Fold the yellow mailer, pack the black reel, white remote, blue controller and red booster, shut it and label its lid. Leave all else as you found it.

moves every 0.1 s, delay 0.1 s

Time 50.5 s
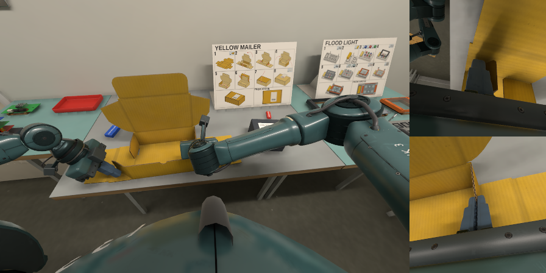C546 R488601343487562578599500517003e566546307 L424612315542590507483501599000e363547248 E503546

L538499511
L538500499
L533500490
L526500486
L517500487
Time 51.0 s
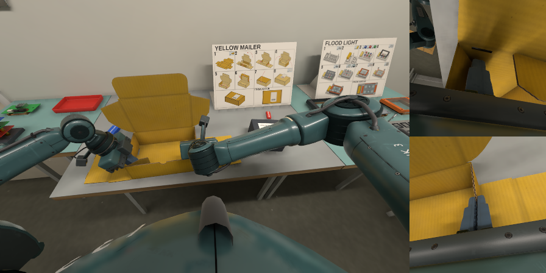C546 R488601343486562578599500517003e566546307 L441612319542591507483500599000e370564258 E503546

L509500492500500500500
L500495500
L493488507500499500500
L484478513500497499500
L479469515501495498500
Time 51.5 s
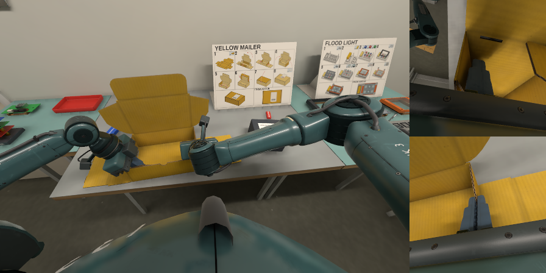C546 R487601343486562577598500518003e567546307 L445609317542591507483500598000e370565259 E503546

L477462511501489497500
L477459504502484495500
L481465499502485495500
L487475498501489496500
L494488499500494498500
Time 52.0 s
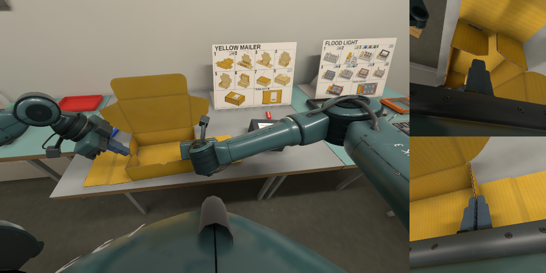C546 R488601343486562577598500517003e567546307 L434591322545588518463499593000e364550252 E503546

hold
L500500500
hold
hold
L494501500503505500500
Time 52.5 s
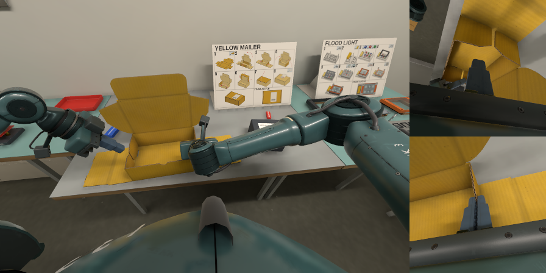C546 R488601343486562577598500517003e566546307 L432588321545587521458500591000e363545249 E503546

L486503500506512500500
L475506499510522500500
L467507499514529499500
L462507499516532499500
L460507500517532500500
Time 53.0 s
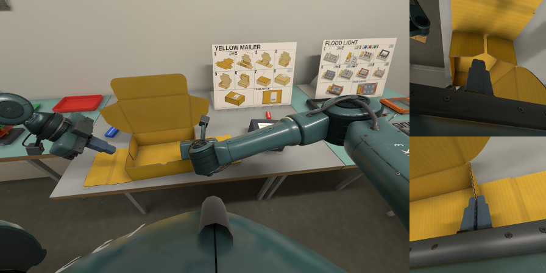C546 R488601343486562577598500517003e566546307 L423590321551584519484487598000e361533243 E503546

L460508500518533500500
L460509499518534500500
L460512497519531498500
R500499500500501501500 L461516496519527495500
R501497500499501503500 L463520496518522493500
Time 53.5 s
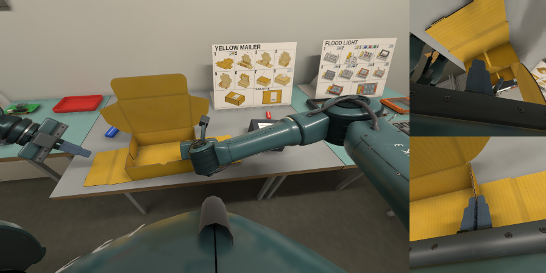C546 R488601343486562577598500517003e567546307 L401595320561578513536457583000e362529241 E503546

R502494501499500505500 L468522496517518491500
R503492501499500506500 L477522496514513491500
R503491501499500507500 L488520498511509493500
R503491500499500506500 L498516500507505495500
R503493500499500506500 L505512501504503496500
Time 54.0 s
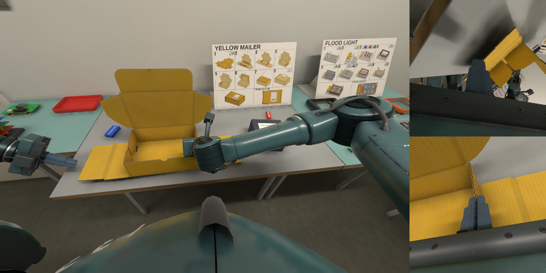C546 R489598343482562577598509517003e571546306 L387605318575565514548432555000e362537244 E503546

R502494500500500505500 L514508502504503497500
L523505504505504498500
R500500500500500500500 L529502505505504499500
R499503500500500498500 L530501505505504499500
R498507500501500495500 L527501505505503499500
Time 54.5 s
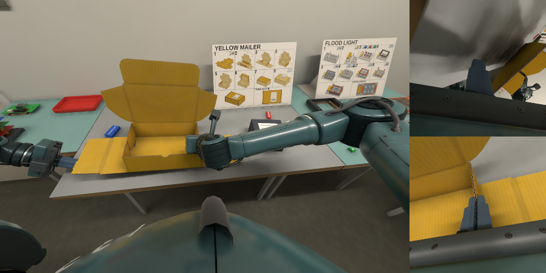C546 R489596343478561576598514517003e574546306 L396609319579559514548425546000e362542245 E503546

R496509499501500493500e485499504 L523501504505502499500
R495509499501500492500e483499504 L520500503504502500500
R496508499501500493500e485500503 L519497503504503501500
R498507499501500495500e490501502 L517491503505504501500
R499504499 L514486502505504502500
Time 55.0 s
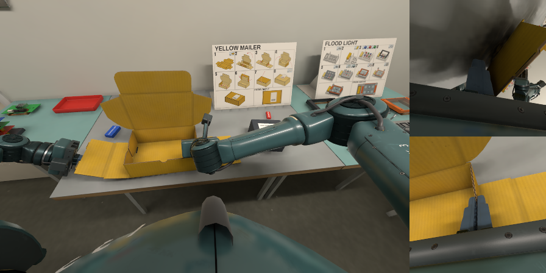C546 R488600343484562577599504517003e568546307 L407610321580558515549422538000e362543246 E503546

R499501500 L512482501506504502500
L513481502507505502500
R499501500500500499500 L514481502507505501500
L514483502506505501500
R500501500 L512487501505504501500
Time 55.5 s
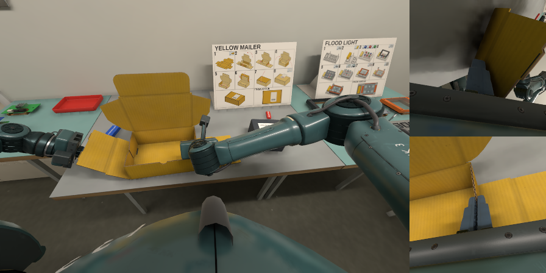C546 R488601343486562577599501517003e567546307 L415601323580559514555420524000e362540245 E503546

L509491502504503500500
L505495501
hold
L500499500500500500500
hold
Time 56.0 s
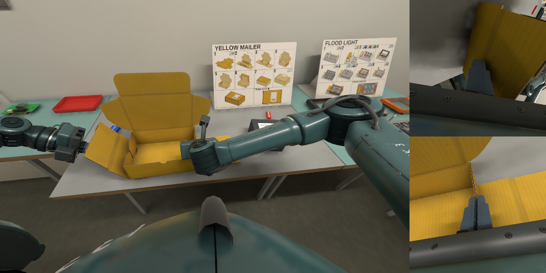C546 R488601343486562577599501517003e567546307 L418596323580559514556419517000e362540245 E503546

hold
hold
L501499500
L502498500500500501500
L503497500501500501518
L504496500501501501500
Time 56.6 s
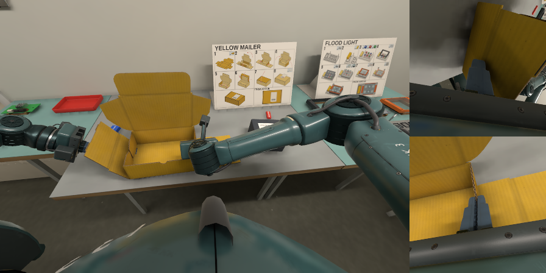C546 R488601343486562577599501517003e567546307 L419596323579560514557420517000e362540245 E503546

L504496500501501501531
L504495501
L503495501502500501527
L504495501
L504496500501500500524
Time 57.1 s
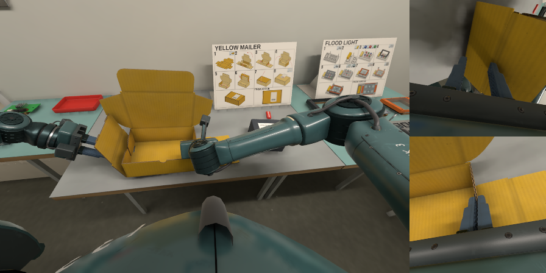C546 R487601343485562577599502517004e567546307 L421594324578561515559421514042e362539245 E503546

L504496500501501500500
L504496500501501501522
L507496501501501502500
L512497503501500502518
L518501504500500503500
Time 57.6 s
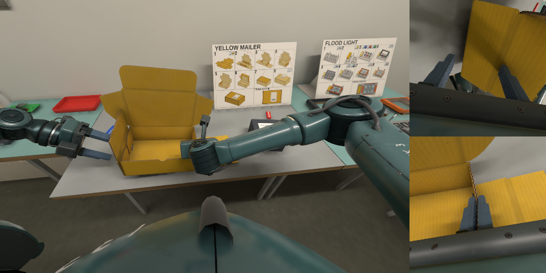C546 R487601343486562577599502517004e567546307 L424592324577562515561422512080e362539245 E503546

L523503505499500504500
L524505505499500507500
L522506505498500510496
L515508505497499514500
L507510504497499517488
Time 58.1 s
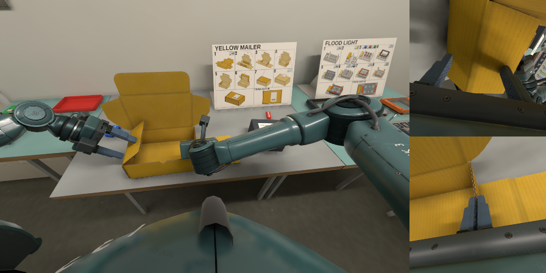C546 R488601343486562577599501517003e567546307 L434594326569571513570430514082e363547251 E503546

L500509503497499517500
L497507502497499515482
L496505501498499510500
L497503500499500506500
L498502500
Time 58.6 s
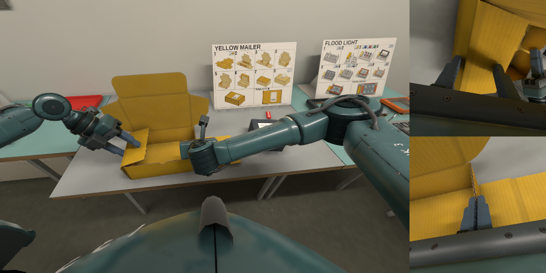C546 R487601343487562578599500517003e566546308 L434596327550586510584449517056e366552258 E503546

hold
hold
hold
L500503501499500504500
L500504502498500508500
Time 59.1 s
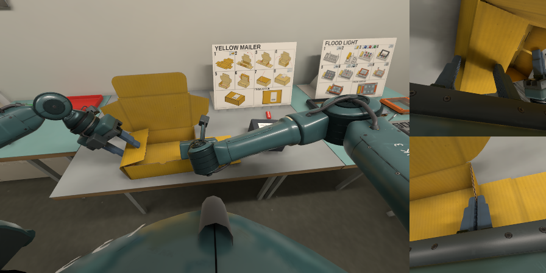C546 R487601343487562578599500517003e566546308 L434596327549586510585450517056e366553259 E503546

L499505504498501514500
L499506505498501517497
L499509504497500517500
L498513503497500516497
L497519504498499514500
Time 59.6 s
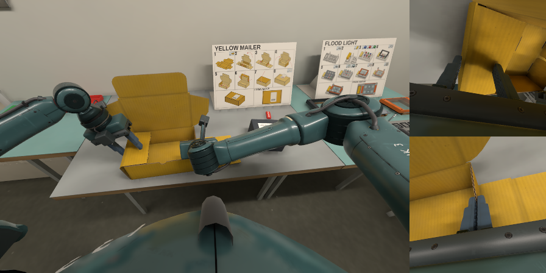C546 R487601343487562578599500517003e566546308 L434599329527596505595473517052e371557268 E503546

L497518503498499513496
L495519502497499515500e512505517
L493518502497500518491
L493513501498500517500
L493508501499499515491
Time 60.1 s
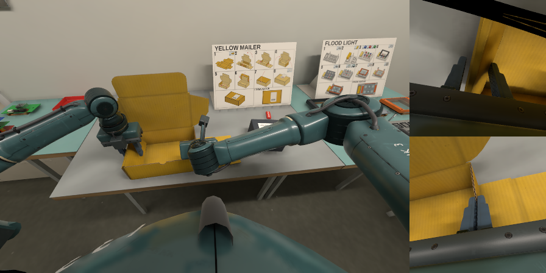C546 R487601343486562578599500517003e566546308 L432607329500600500599500517039e377560277 E503546

L495504501501499511500
L497501501503500507484
L498500500505500505500
L498500501507500504478
L500500502510500503500
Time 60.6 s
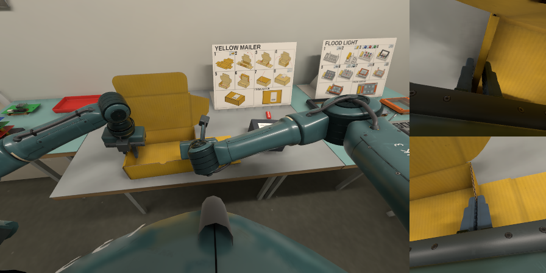C546 R487601343486562578599501517003e566546307 L430608330485599505597514518016e380562281 E503546

L500501504514499504500
L499502505517499504500
L499502505519499503500
L499501504520500502500
L499502504520501502500
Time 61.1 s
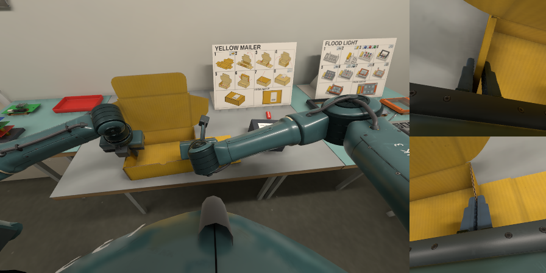C546 R487601343486562578598500517003e566546308 L430608332484594529597510520014e376561276 E503546

L499503504520501500500
L499504503520502499500
L499504502516502500500
L498503502511500501500
L498504501506500501500
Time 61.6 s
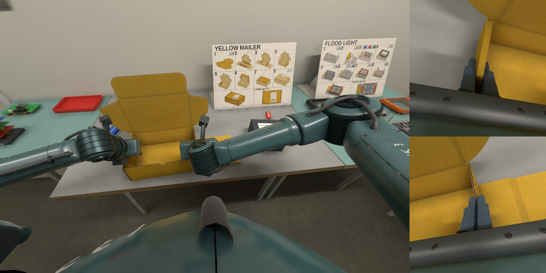C546 R487601343486562578599500517003e566546308 L430607333490582556598500518009e370559266 E503546

hold
hold
L498504500501500500508
L498505501500500500500
L498506502499500501500
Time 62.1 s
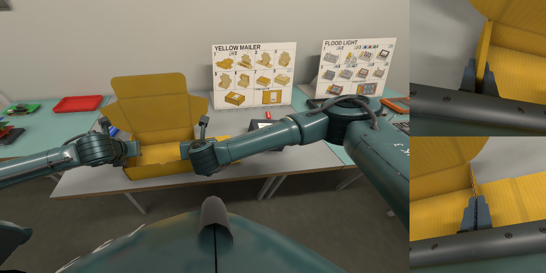C546 R487601343486562578599500517003e566546308 L430607333489580559598500518009e370559265 E503546

L498508503496500502500
L497511504495500502500
L497513506494500503500
L497514505495500503500
L497514504496499503508
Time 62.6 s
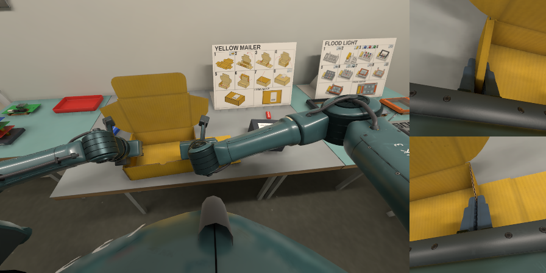C546 R487601343486562578599500517003e566546308 L430610335488583555599503517011e371560267 E503546

L497516503
L497517504
L497517504
L497516504500499502508
hold
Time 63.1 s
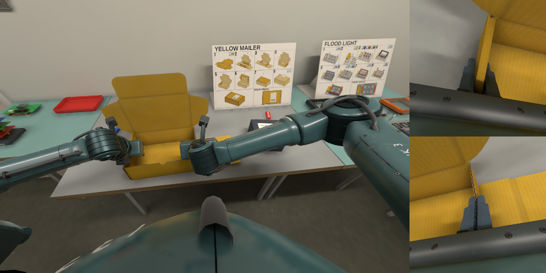C546 R487601344486562578599500517003e566546308 L430611335488584553598504517012e372561268 E503546

hold
R500501501500500500520 L497515504501499502490
hold
hold
R499501502
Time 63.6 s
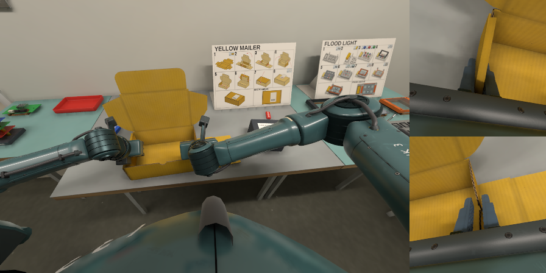C546 R487601343486561578599500517020e566546308 L430611335488584553598503517010e371561268 E503546

R499500501499500500500
R501496498497500499500 L498513504501500502500
R502490493494499499500 L498511503
R504482487490498498500 L498508502501500500500
R506476481486497497505 L499505502501501499500
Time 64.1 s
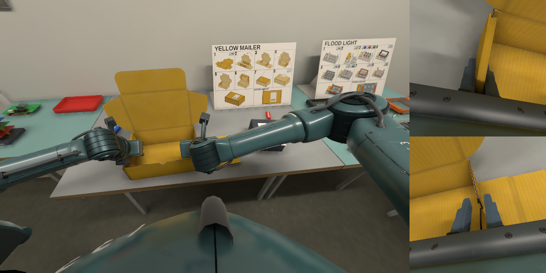C546 R488598341486566574598501518023e567544308 L430611335489584553598502517010e371561267 E503546

R508476477482493494500 L499503501
R507480475478488492500 L499502501501502500500
R507488475476481490500 L499502501501503500500
R509494476476474489490 L498501501502504500500
R512498483482465490500 L498501501502504500500
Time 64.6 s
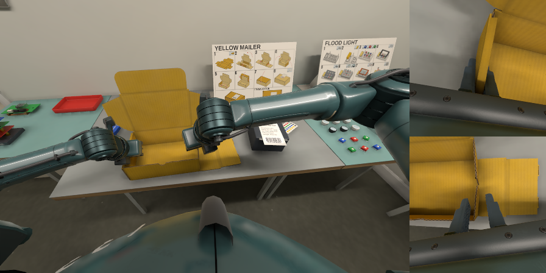C546 R492588328484589543592498539028e574533306 L430611335492585553599500515009e371560266 E503546

R515500491490458493473 L498501501501505500500
R519503497497452496500 L499501501501505500500
R521504501501449498500 L499501501501505500500
R522504501505450500500 L499501501501504500500
R523504500508453501500 L498501501501504501500
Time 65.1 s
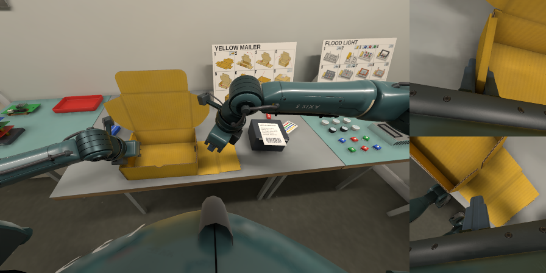C546 R501588325470594515536497593000e589534300 L429611335496584554600500508009e369558264 E503546

R525507496514460504500 L499501501501503500500
R528508493520468508500 L499501501501503500500
R531511491523474511500
R532513491524476512500
R534518494523478511500 L499501500501500498500
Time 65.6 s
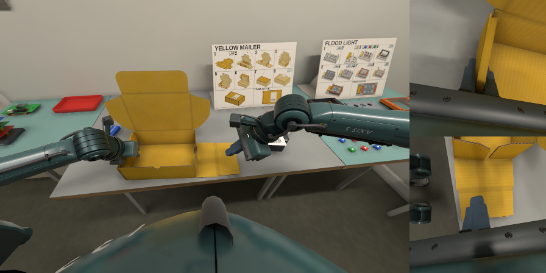C546 R515592322449583521480465592000e610541284 L429611335498584554600500505009e368557263 E503546

R535521497521480509500 L499501500501500496500
R530523499518483507500 L499502500501501494500
R522522500515487506500 L499502500501501492500
R512520500511491505500 L499503500501501491500
R503516500508495504500 L499502500501501491500
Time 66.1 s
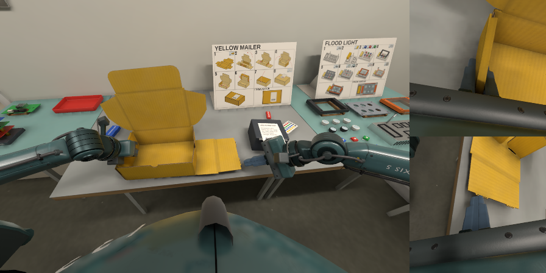C546 R531602321431566529465434566000e624547260 L429611335506584554599490505009e367555260 E503546

R494512502505496503500 L499503500501500492500
R486508503504497502500 L499502500502500494500
R477504506505497501500e491504520
R471502507506496500500e487506525
R470501507506496500500e487507524 L501503500501500503500
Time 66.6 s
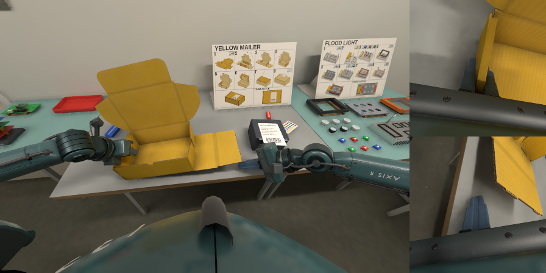C546 R524607323426560531463426557000e623551263 L428611335514583554598481505009e365551256 E503546

R472502504505497500500 L501503500501500506500
R476501502504498500500 L501503500501500509500e505507511
R478500500504498500500 L502502500501500511500
R481497500504496499500 L502503500501500510500
R483493500504494498500 L501503500502500508500
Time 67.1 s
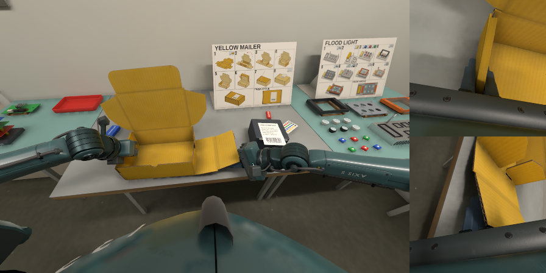C546 R511608324425558531460422548000e616555272 L429611335502585553600494505009e367554260 E503546

R486487502505492497500 L501503500502500505500
R487484503505489497500
R488483505506485497500
R488483507506482498500
R488484507505481498500
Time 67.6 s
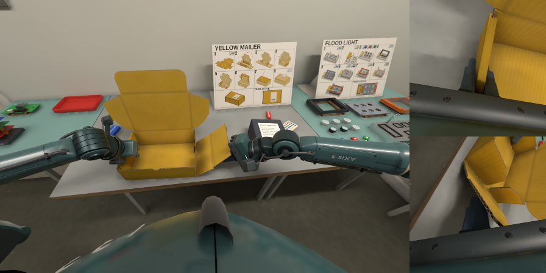C546 R504601326422559522448420532000e612552280 L429611335498585553600499505009e368556263 E503546

R487485508505480499500
R489489506504483500500
R492493504503488501500
R496495503
R499498502501499500500
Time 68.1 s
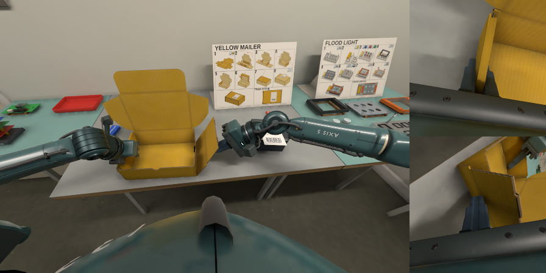C546 R499595328419559503442419510000e606553286 L429611335498585553600499505009e368556263 E503546

hold
R500501500500500500500
R500500500
hold
L501503500502501501506
L500504501502500502500
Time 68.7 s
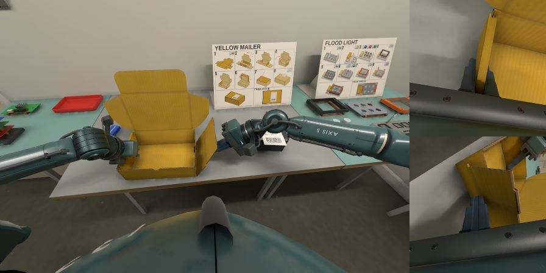C546 R499594329419559504441419510000e606553286 L429611335498585553600499505009e368556263 E503546

L499506502502500503500
L498510502502500503500
L497513503502500503500
L497516504502500503500
L497518504502500503506
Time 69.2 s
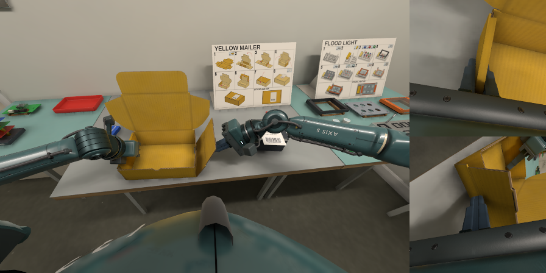C546 R499594329419559504442419510000e605553287 L429611336496585553600502504010e369557264 E503546

L497519504
L497519504501500502506
hold
hold
hold
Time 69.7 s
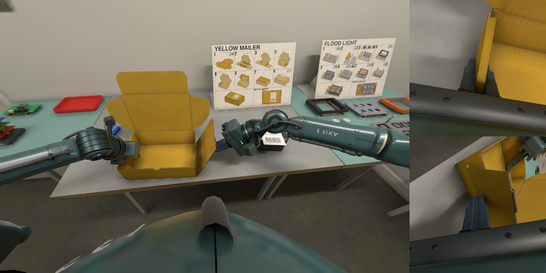C546 R499594329419559504442419510000e605553287 L428611336496584553600502504010e369557265 E503546

hold
hold
hold
hold
hold
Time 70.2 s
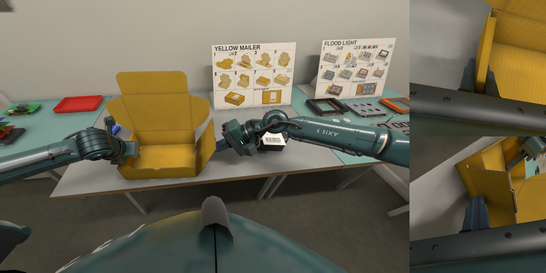C546 R499594329419559504442419510000e605553287 L428611336496584553600503504010e369557265 E503546

R504498502498502500500
R510495502496505500500
R518491502493510500500
R524488501490513500500
R529485502487515499500
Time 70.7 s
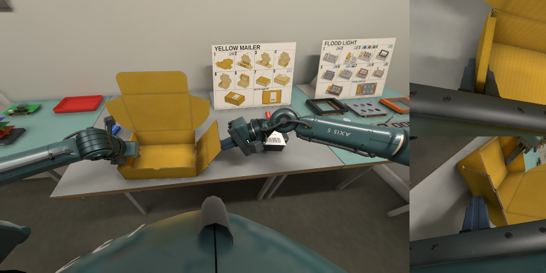C546 R503592329420559507443420518000e609551284 L428611336496585553600503504010e369557265 E503546

R529485503485516497500
R524484504483517493500
R518484504481517491500
R506483505480517488500e493471512
R494484506481517485500e482467523
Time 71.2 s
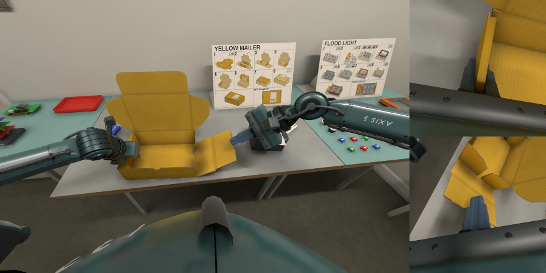C546 R517582329429569511448437558000e615542278 L428611336496585553600503504010e369557265 E503546

R482487506482518482500
R476493505483519481519
R468500505484522479500
R462508505486524477534
R459513505488524476500
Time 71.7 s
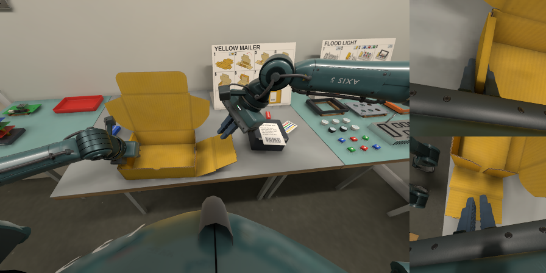C546 R505578330458591506459476588014e599525294 L428611336496585553600503504010e369557265 E503546

R460515504490523477531e420478528
R464519503494521480500
R469521503498518483516
R478520503501513488500
R486515502501508492500
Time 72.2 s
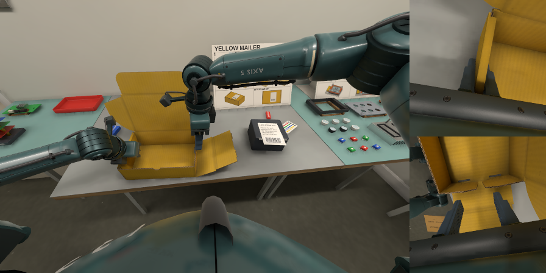C546 R487586331495600502490497599052e562516306 L429611336496585553600503504010e369557265 E503546

R493509502501504496500
hold
hold
hold
hold
hold
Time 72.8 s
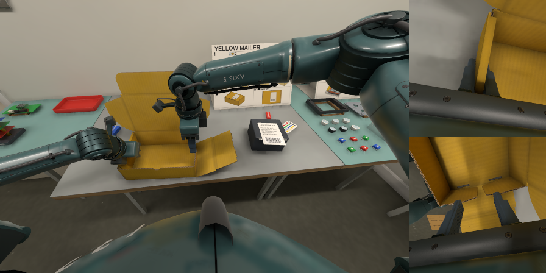C546 R485589331500600504495496600052e553516307 L428611336496585553600503504010e369557265 E503546

R498502503
R498503504
R498503503
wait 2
R500505502
R502509503
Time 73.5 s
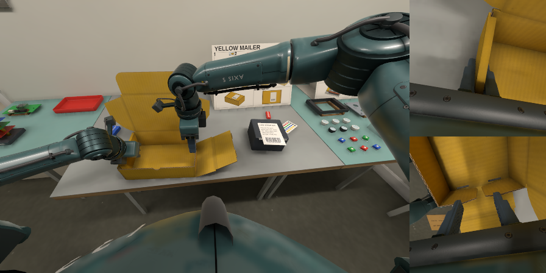C546 R485590332500600504495496600052e553517307 L428611336496585553600503504010e369557265 E503546

R503513504
R503515504499500500503
R501514503
R500512502
R499512500
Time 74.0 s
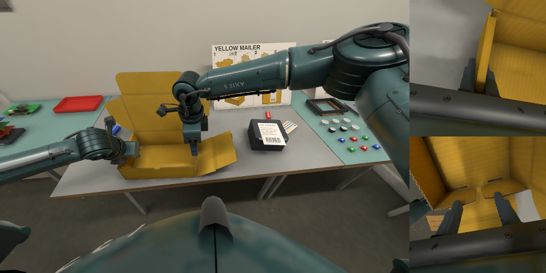C546 R486594333500600504495496600055e554519308 L428611336496585553600503504010e369557265 E503546

R499513499
hold
hold
hold
hold
